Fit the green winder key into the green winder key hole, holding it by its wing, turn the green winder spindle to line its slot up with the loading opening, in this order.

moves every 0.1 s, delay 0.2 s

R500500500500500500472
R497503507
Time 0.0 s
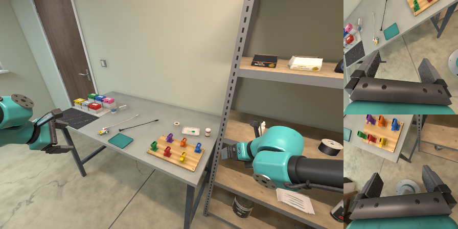C529 R562604353482579559598519505094 L397591366531567567545552427094

R493506517500500499500
R488511529
R485514537501499499500
R483516543501499498500
R483516545501499498500
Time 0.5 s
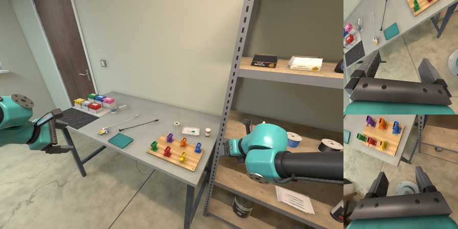C530 R558608362483579559598518505066 L397591366531567567545552427094

R482517547501499498500
R484517548501499498500
R485517549501499498500
R486517549502499498500
R487517549
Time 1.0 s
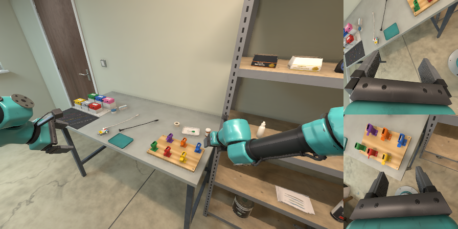C529 R549617387485579560599514507066 L397591366531567567545552427094

R489517550501500498500
R490516551501500498500
R491516551502499498500
R494516551502499498500
R495516551501500498500
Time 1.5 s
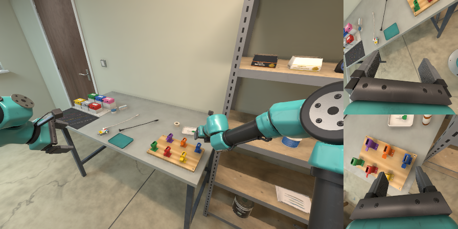C530 R542627414487578561599510508066 L397591366531567567545552427094

R496516552501500498500
R498516551502499497500
R500516552502499497500
R501516553
R502515552502500498500
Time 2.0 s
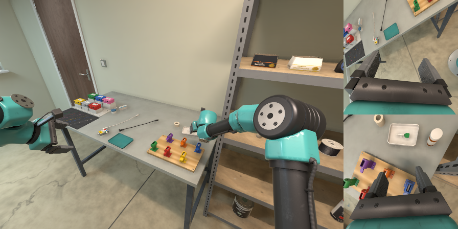C529 R540637441489578562599506510066 L397591366531567567545552427094

R503516552502500497500
R504517551501500497500
R503518550501499498500
R503521544501499498500
R502523535
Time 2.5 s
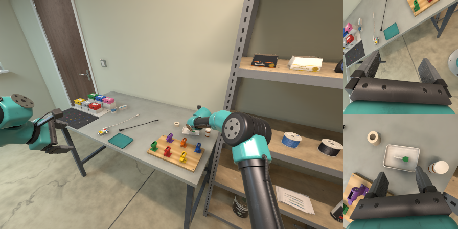C529 R541646469491577563599502511066 L397591366531567567545552427094

R501522527501500499500
R500517517
R500510510
R500505505
hold
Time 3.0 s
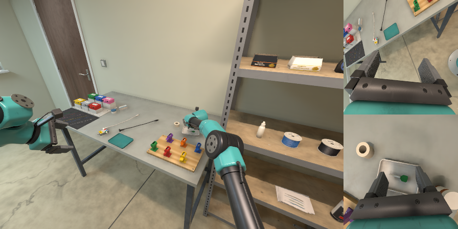C530 R542657483492577563599500512066 L397591366531567567545552427094

R500500500
hold
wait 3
R501506497501497500467
R503512494502495500500
R504514494502496500500
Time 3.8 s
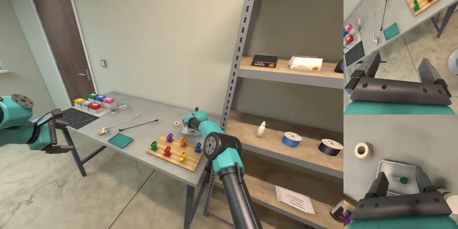C529 R542658484492577564599500512066 L397591366531567567545552427094

R502512496501497500500
R500511498
R500508500
R500505500
R500502500
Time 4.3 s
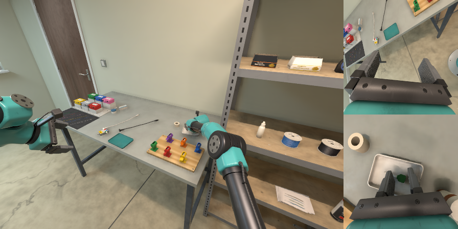C529 R543664482488575565598500518033 L397591366531567567545552427094

hold
R500500500500500500483
hold
hold
hold
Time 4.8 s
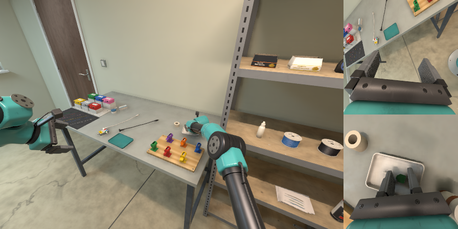C529 R543665482488575565598500518027 L397591366531567567545552427094

hold
hold
hold
hold
hold
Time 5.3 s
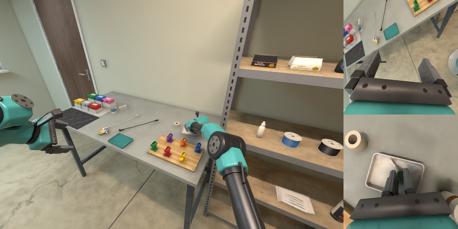C529 R543665482488575565598500518016 L397591366531567567545552427094

R500500500500500500518
hold
hold
hold
R500500502499501500500
R500500505498502502500
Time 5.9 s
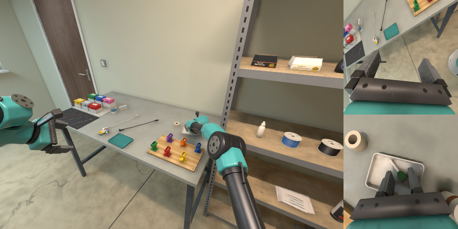C529 R543665482488575565598500518034 L397591366531567567545552427094

R499501507497503503500
R500501507497503502500
R499501505498502501500
hold
hold
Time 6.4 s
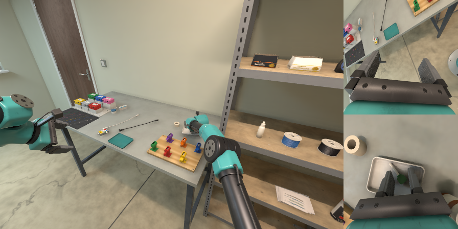C530 R543665484488577562599503515034 L397591366531567567545552427094

hold
R500500500500500500484
hold
hold
hold
hold
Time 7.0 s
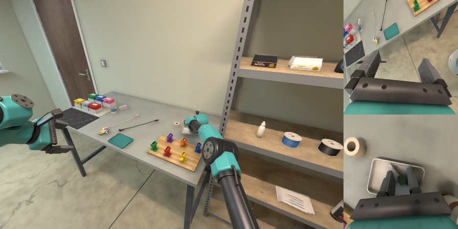C529 R543665485488578562599504514025 L397591366531567567545552427094

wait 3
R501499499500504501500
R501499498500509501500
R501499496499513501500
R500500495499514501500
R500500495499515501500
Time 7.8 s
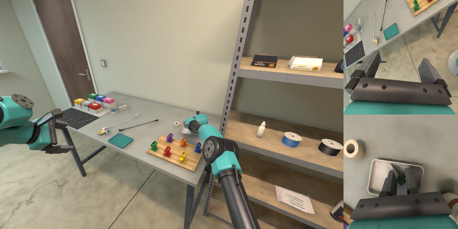C529 R543665484492578563600505507023 L397591366531567567545552427094

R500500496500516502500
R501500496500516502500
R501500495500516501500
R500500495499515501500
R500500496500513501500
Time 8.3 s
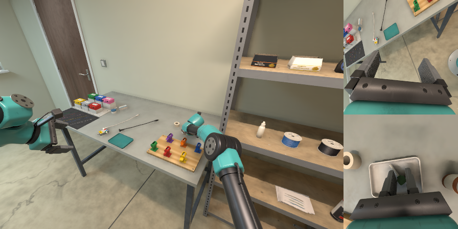C530 R544665482507578562597507479023 L397591366531567567545552427094

R500501496500511501500
R500501497500509501512
hold
hold
hold
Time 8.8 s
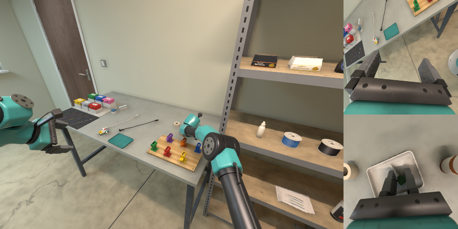C529 R544665480520579559590509457028 L397591366531567567545552427094

hold
hold
R499499500500494499500
R499499500500488498500
R499499501501485497500
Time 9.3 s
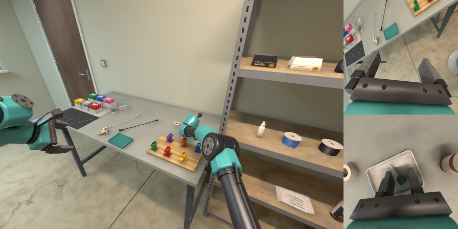C529 R544665480521579558589509456035 L397591366531567567545552427094

R498499501501483497500
R498499500501482497500
R498500500501482497500
R498501500501484497500
R499500500501487497500
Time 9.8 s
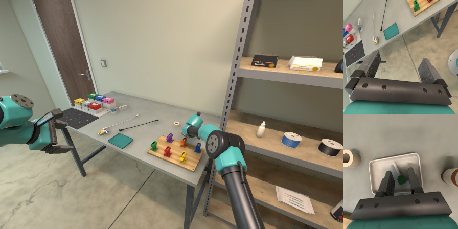C529 R543665480508577563598504483035 L397591366531567567545552427094

R499501500501490498500
R499501500500493499500
R500500500500496500500
R500500500500498500500
hold
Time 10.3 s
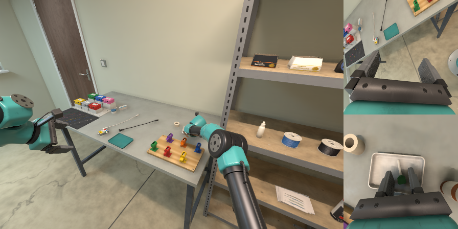C530 R542665480496576565600500506035 L397591366531567567545552427094

hold
hold
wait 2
R500500501499499502497
R500500501499498503465
hold
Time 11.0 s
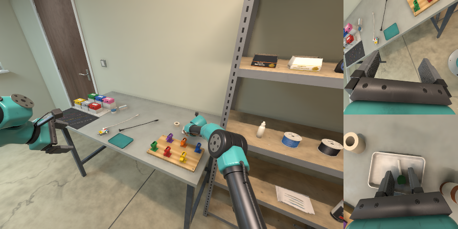C529 R542665480495576564600500508034 L397591366531567567545552427094

R500500500500499501500
hold
R500500500
hold
hold
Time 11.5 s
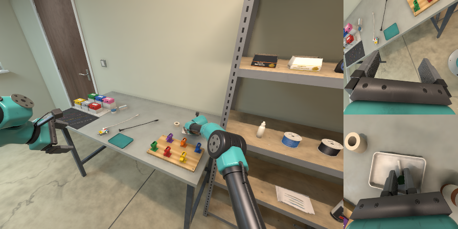C529 R542665480491577564599503510019 L397591366531567567545552427094

R500488497
R500474494
R499461491500501500500
R495458487
R485460479500504501500
R476469473500507502500
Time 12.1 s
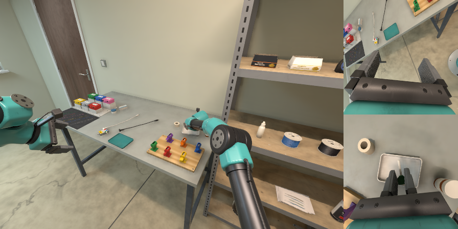C530 R541653477492576564600503509019 L397591366531567567545552427094

R470481471500508502500
R467490471501508502500
R464496470501508503500
R462496468501509504500
R460497466500511503500
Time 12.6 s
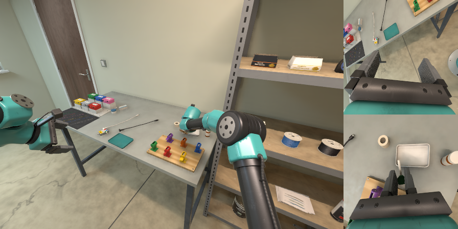C529 R527641463498575566600506496019 L397591366531567567545552427094

R459497466500511503500
R458498466501511503500
R459499466501511503500
R460500466501510503500
R460500466500510503500
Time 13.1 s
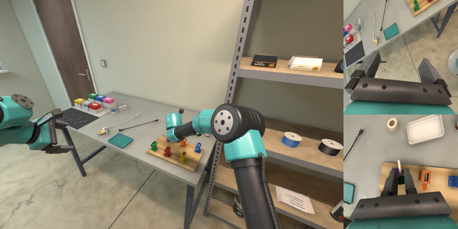C530 R505639444507574567596512477019 L397591366531567567545552427094

R460500466500511503500
R459501466501511502500
R460503466501511502500
R460504466500510502500
R465508470500509502500
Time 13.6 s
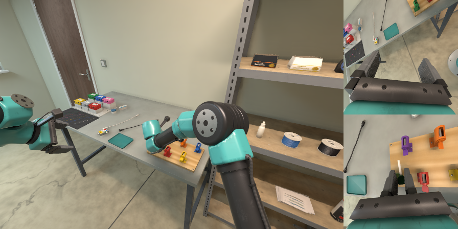C530 R483639426516573566589518458019 L397591366531567567545552427094

R471514476501508502500
R480517484501505501500
R488516490500503501500
R495511496
R498506499
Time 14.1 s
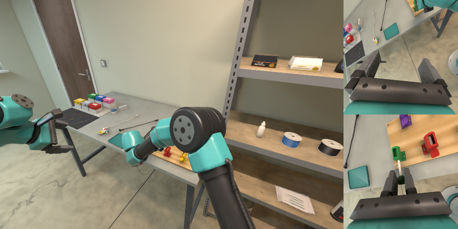C529 R467645413523573564582521447019 L397591366531567567545552427094

hold
hold
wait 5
R500503502
R499506505500500499500
R498508506
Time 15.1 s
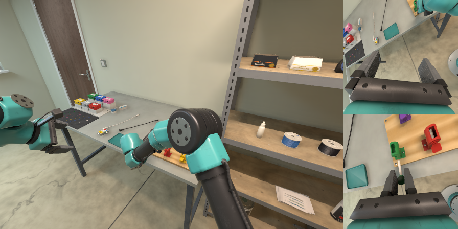C529 R466648412523574564581522446019 L397591366531567567545552427094

R498509506500500499500
R499508506500500499500
R499507506500500499500
R499505505
R500504505500500499500
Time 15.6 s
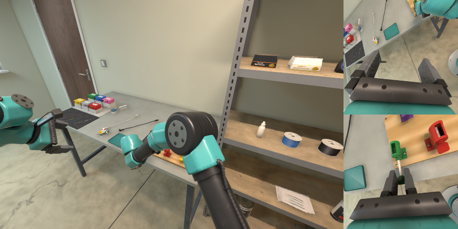C530 R466652415524573564582520446019 L397591366531567567545552427094

R501502504
R501501503
R501500502
R501500502
R502500502
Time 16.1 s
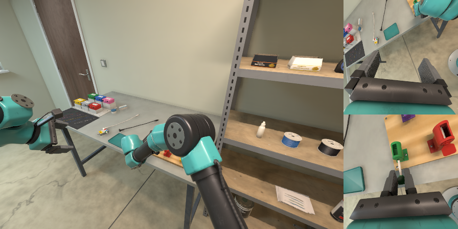C529 R466653417525573564582519446019 L397591366531567567545552427094

R502500502
R501500502
R501500502
R501500502
hold
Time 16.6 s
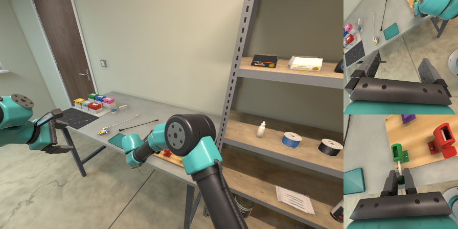C529 R466653419525573564582519446019 L397591366531567567545552427094

R500500500
hold
R500500500
R502500503
R504500506
R505500508
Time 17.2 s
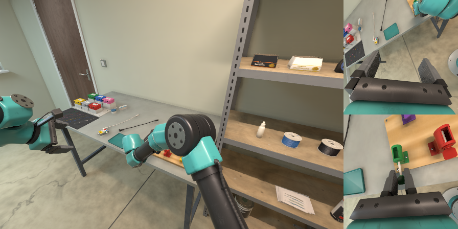C529 R467653419525573564582519446019 L397591366531567567545552427094

R506500510
R506500510
R506500510
R506500509
R504500507
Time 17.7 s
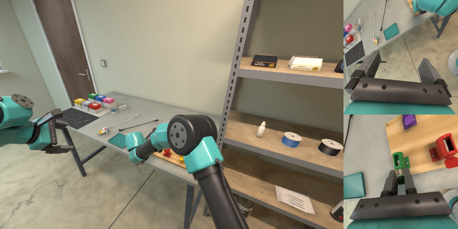C529 R469653423525573563582519446019 L397591366531567567545552427094

R503500505
R502500504
hold
R502500503
hold
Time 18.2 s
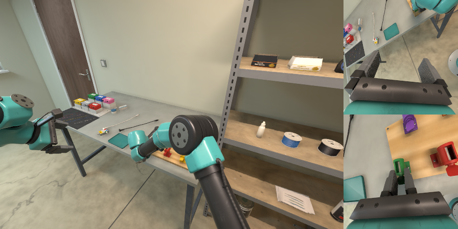C529 R471653426525573563582519446019 L397591366531567567545552427094

hold
R500500501
R499500499
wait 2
R500500499
hold
L500500500
hold
R500500499500500501506
R501500500502500504500
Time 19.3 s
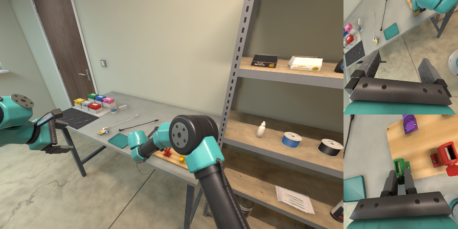C530 R471653426525573564582519446019 L397591366531567567545552427094

R502500501504500507500
R502500501506500510500
R502500501507500511500
R502500501507501511500
R502500501507501511500
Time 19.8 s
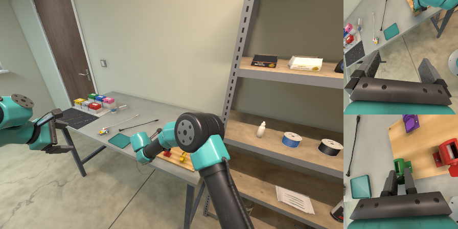C529 R471653426516571569579533448019 L397591366531567567545552427094

R502500501506500510500
R502500501504500508513
hold
R501500501501501501500
hold
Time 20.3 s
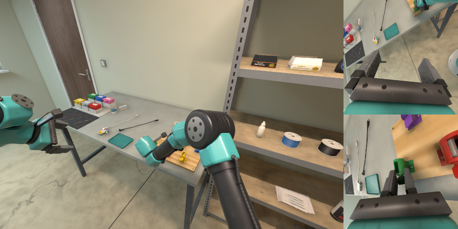C529 R472653426504565576572551453023 L397591366531567567545552427094

hold
R500500500
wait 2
R498501498496498496500
R495503497491497492500
R493504497488497490500
R494505497486497489500
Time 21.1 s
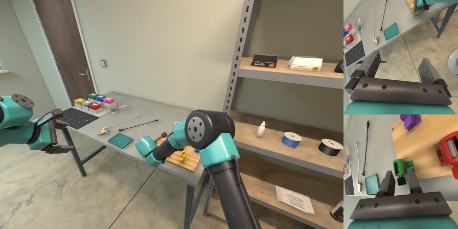C530 R472654426505566575573549452032 L397591366531567567545552427094

R494504496485497488500
R496505495485498488500
R497506495485499488500
R498505495486499488500
R499504496487500486500
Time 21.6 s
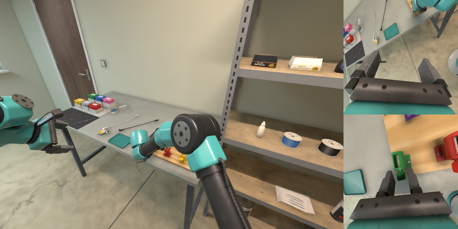C529 R469656424517581556583519448032 L397591366531567567545552427094

R500502497488500485500
R500501498489500484500
R502499499490501484500
R502500499490501483500
R502499499490500483500
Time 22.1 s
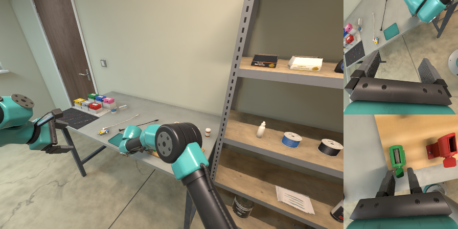C529 R468658422537585536584485448032 L397591366531567567545552427094

R501500499490500483500
R501499500491500483488
R502500500491500484500
R502499500491500485500
R502500500492500487500
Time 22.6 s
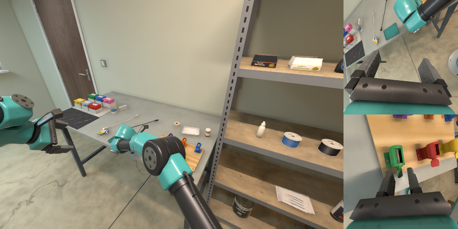C530 R469658421563575520574451454028 L397591366531567567545552427094

R501500499494500489500
hold
hold
R501499500500500499500
R500500500500500499480
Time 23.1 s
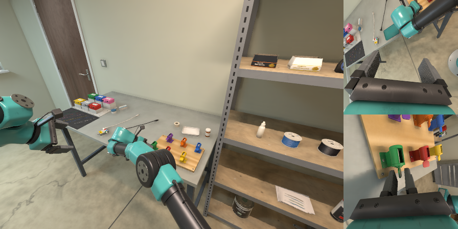C530 R470657421577563511562432461020 L397591366531567567545552427094

hold
hold
hold
hold
hold
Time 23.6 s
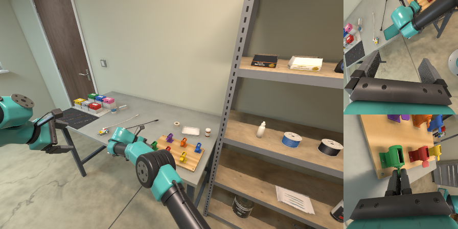C529 R470657421577562511561431461003 L397591366531567567545552427094

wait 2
R501501502502500504500
R501501503505500508500
R501501503507500512500
R500501503508500513500
R500501503509500514500 L500500500
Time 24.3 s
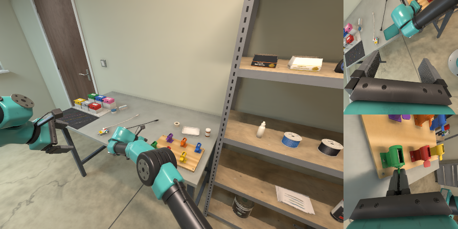C529 R469657421574566513565436459002 L397591366531567567545552427094

R500501503509500515500
R501501503509500515500
R501501503509500514500
R500500503509500514500
R500500503509500515500
